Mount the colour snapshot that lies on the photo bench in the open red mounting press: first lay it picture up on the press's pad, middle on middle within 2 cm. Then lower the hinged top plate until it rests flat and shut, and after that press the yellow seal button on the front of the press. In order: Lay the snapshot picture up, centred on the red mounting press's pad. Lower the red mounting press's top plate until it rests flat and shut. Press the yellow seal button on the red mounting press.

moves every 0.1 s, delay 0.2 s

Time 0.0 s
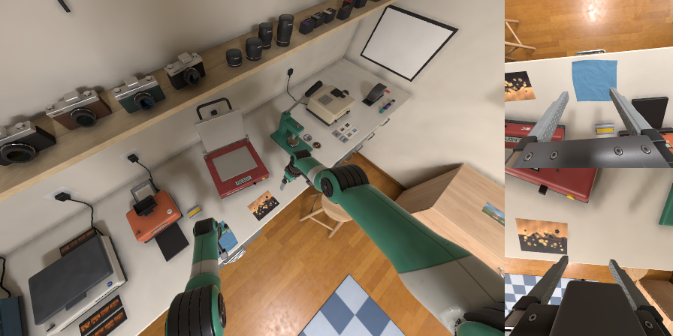C562 R543699333500600500577500563080e553595290 L463699269500600500422500437080e474595227 E461562

hold
B499499497
B498495489
B496490477
B494484465
B492479454
B490475444
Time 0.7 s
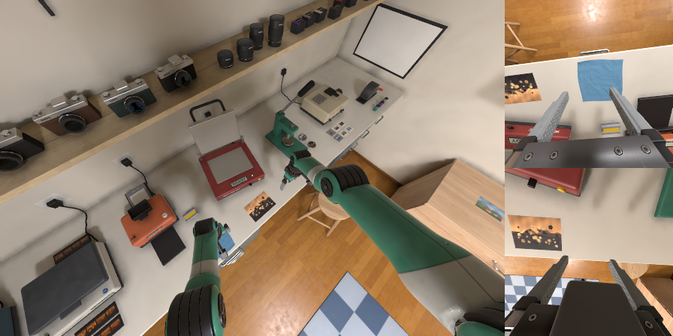C562 R543699333500600500578500563080e553595290 L463699269500600500422500437080e474595227 E461562

B488471435
B486468428
B485466423
B484464419
B483463416
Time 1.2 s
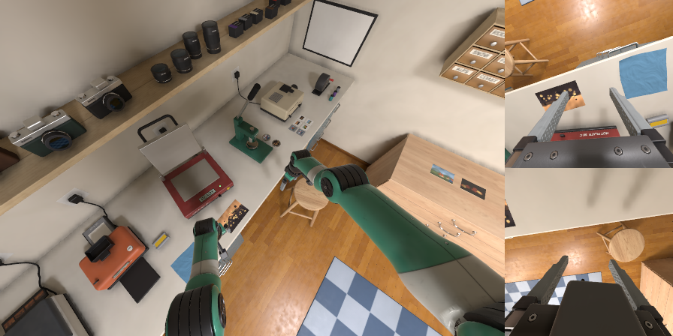C562 R543699333500600500578500563080e549595290 L463699269500600500422500437080e471595224 E461562

B483463415
B484464417
B485465420
B485467425
B486470431
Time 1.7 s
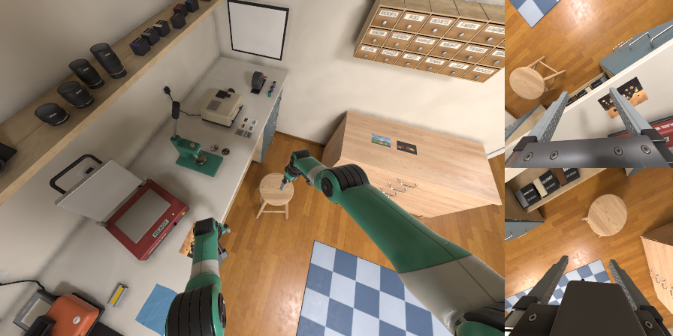C562 R543699333500600500577500563080e549595290 L463699269500600500422500437080e471595224 E461562

B488473439
B491477448
B493482459
B495487470
B497492482
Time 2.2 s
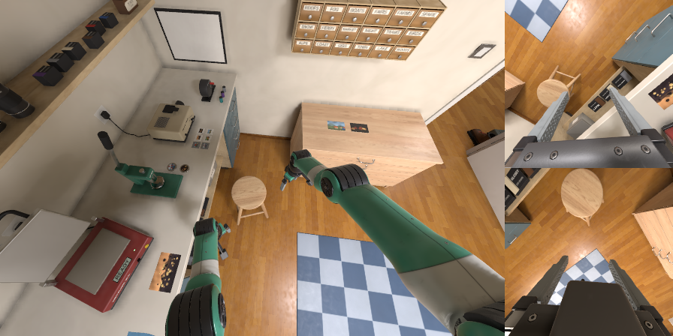C562 R543699333500600500577500563080e553595290 L463699269500600500422500437080e474595227 E461562

hold
hold
hold
hold
hold
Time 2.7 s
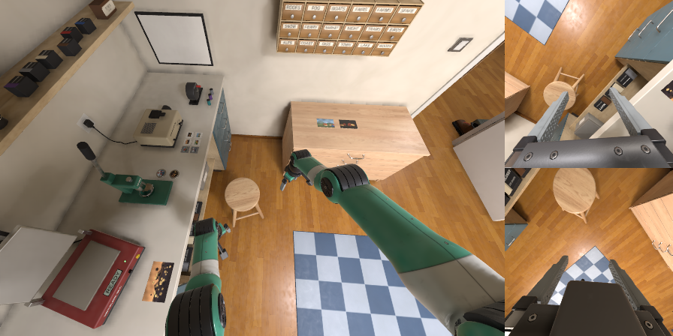C562 R543699333500600500577500563080e553595290 L463699269500600500422500437080e474595227 E461562

E503500
E519497
E547494
E581489
E614485
E639481
E655479
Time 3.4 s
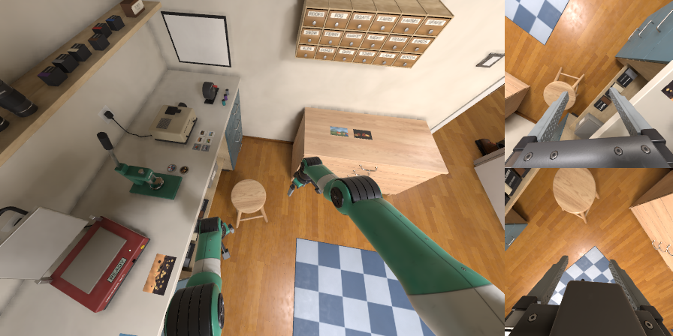C561 R562700321500600500588500547080e563595278 L470700275500600500411500454080e473595231 E472561

E660478
E654479
E637481
E610485
E575490
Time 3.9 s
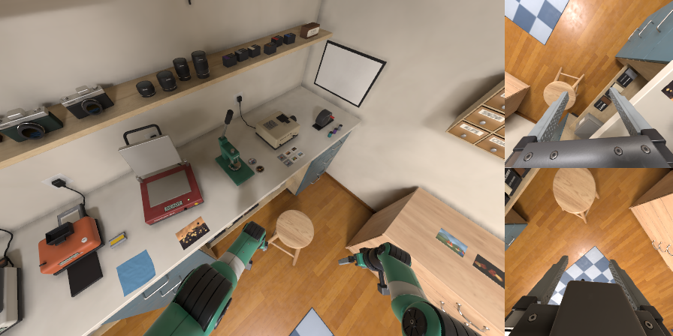C555 R605701249500600500596500471080e575597217 L507701281500600500404500530080e478597248 E517555

hold
hold
hold
hold
hold
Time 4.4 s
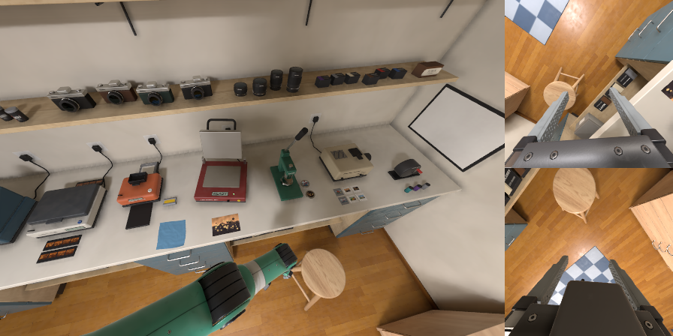C552 R604702213500600500581500441080e566598192 L522702274500600500419500559080e484598253 E536552

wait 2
L501500500
L505501500500500498500
L512502501500499494500
L521503503500498488500
L531503505500497483500
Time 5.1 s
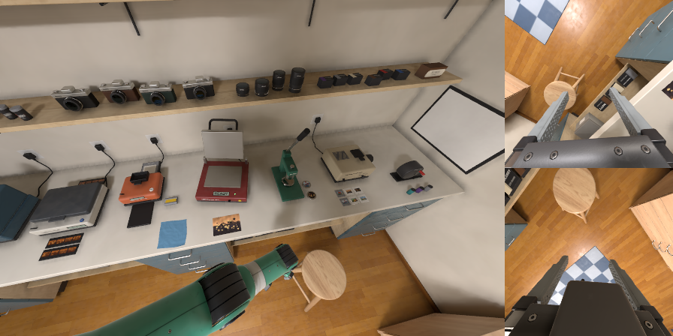C552 R604702213500600500581500441080e566598192 L524702274502600500419502559080e483599252 E536552

L540501508500495478500
L548496512501494473500
L553488517503492468500
L555478524505491464500
L552467531507488461500
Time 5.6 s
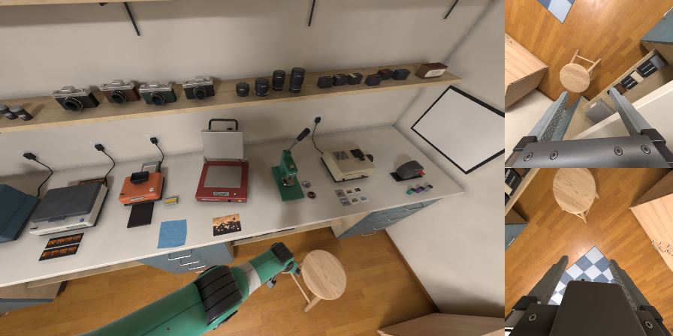C552 R604702213500600500581500441080e566598192 L543701279539592504421531552080e478606252 E536552

L545454539509485459500
L533441545511482457500
L516430550512478457500
L496421554513475458500
L475415557513471459500
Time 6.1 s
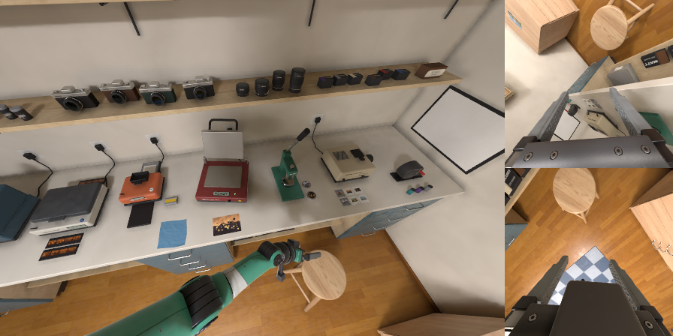C552 R604702213500600500581500441080e566598192 L558682294577559525437564543080e465619247 E536552

L451410563512466460500
L424410571509459461500
L400419578505452463500
L382437577499448467500
L373462568493448473500
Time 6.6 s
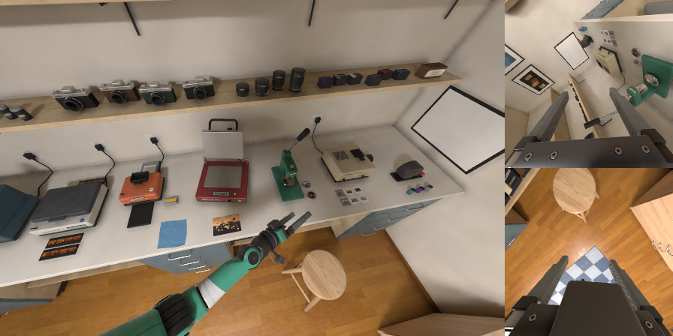C552 R604702213500600500581500441080e566598192 L532644325565503576465590527080e448629239 E536552

L373486553487450477500
L380505536484455481500
L393519520481460484500
L409528506480466487500
L426531497480472489500
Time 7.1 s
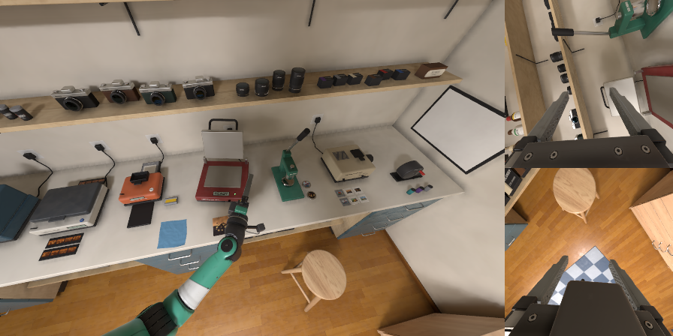C552 R604702213500600500581500441080e566598192 L482641344507510599488599490080e440631235 E536552

L443531491481478491500
L457527489483484492500
L471521489487489494500
L482514492491493496500
hold
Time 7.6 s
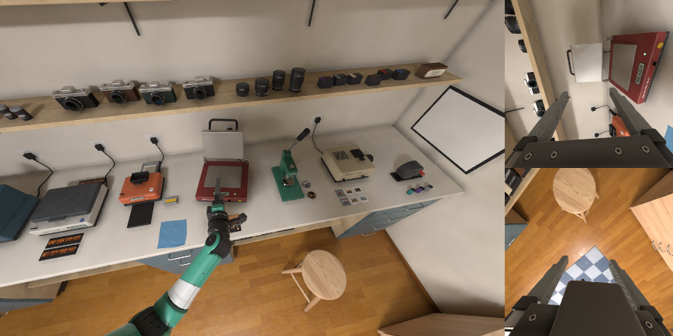C552 R604702213500600500581500441080e566598192 L461652340483535592506594466080e437632233 E536552

hold
L499501500
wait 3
R500502500e500502500 L500502500
R500506500e500506500 L500506500e501506500
R500512500e500512500 L500511500e501511500
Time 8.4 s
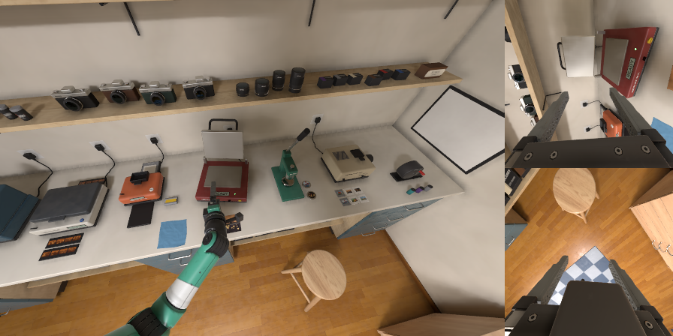C552 R604702213500600500581500441080e566598192 L460654340482538591508593463080e437632233 E536552

R500517500e500517500 L500517500e501518500
R500523500e499525499 L500523500e501522500
R500528500e496532498 L500528500e500525500
R500532500e495536497 L500532500e500527500
R501532500e496534498 L500531500e500528500
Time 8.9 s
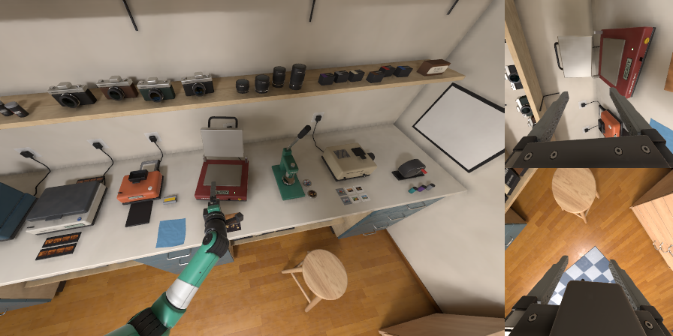C552 R604703213500600500581500441080e565599192 L460654340482538591508593463080e437632233 E536552

R501531500e498532499 L500530500e500528500
R501530501e499530499 L500530500e500528500
R501529501e499529500 L500529500e500528500
R501529501e500529500 L500529500e500528500
R501529501e500528500 L500528500e500528500
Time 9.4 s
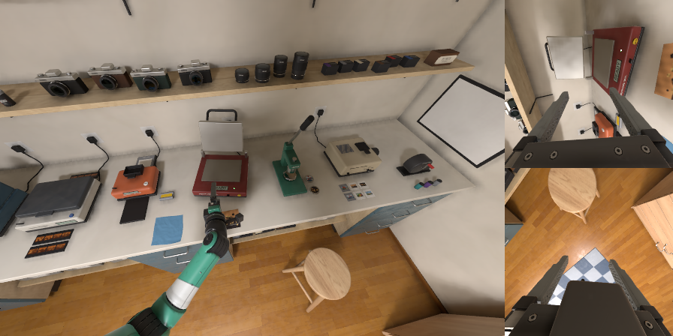C552 R604704213501600500581500441080e564602191 L460655340482538591508593463080e437634233 E536552

R501530500e499530499 L500530500e500528500
R500530500e499530499 L500530500e500528500
R500530500e499530499 L500530500e500528500
R501529500e500529500 L500528500e500528500
R501530501e499530500 L500529500e500528500
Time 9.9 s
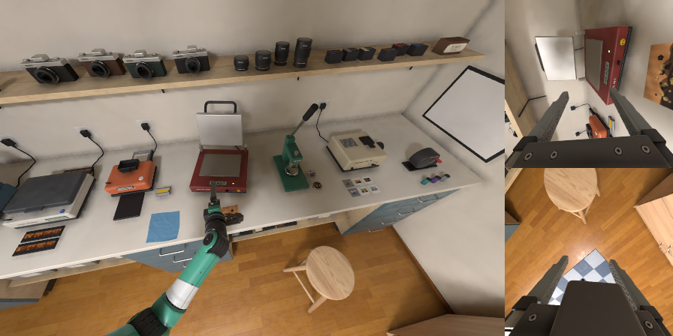C552 R604704213501600500581500441080e564602191 L460655340482538591508593463080e437634233 E536552

R501529500e500529500 L500528500e500528500
R501529500e500529500 L500529500e500528500
R501528500e500528500 L500528500e500528500
R501529501e500529500 L500529500e500528500
R500530501e499529500 L500529500e500528500
